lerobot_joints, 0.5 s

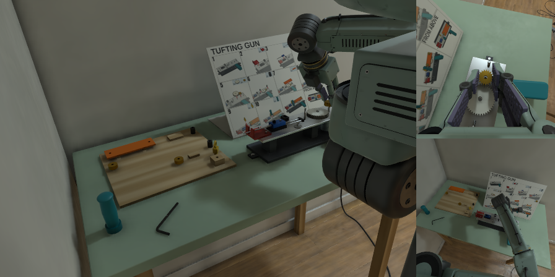R joints 98 105 -81 119 74 -100 -75, 567 -384 121, 4 -57 -82, -100 -7 0, 24. Torso joints 593. Base. Camera 58 382 457, 75 -48 -46, -58 -81 -9
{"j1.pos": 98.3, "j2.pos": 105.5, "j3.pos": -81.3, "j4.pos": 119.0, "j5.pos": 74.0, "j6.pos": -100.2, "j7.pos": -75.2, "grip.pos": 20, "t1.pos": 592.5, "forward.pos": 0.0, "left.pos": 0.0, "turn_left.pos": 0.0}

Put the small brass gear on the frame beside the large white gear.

{"j1.pos": 98.2, "j2.pos": 105.0, "j3.pos": -82.0, "j4.pos": 119.4, "j5.pos": 73.3, "j6.pos": -99.9, "j7.pos": -74.8, "grip.pos": 0, "t1.pos": 592.5, "forward.pos": 0.0, "left.pos": 0.0, "turn_left.pos": 0.0}
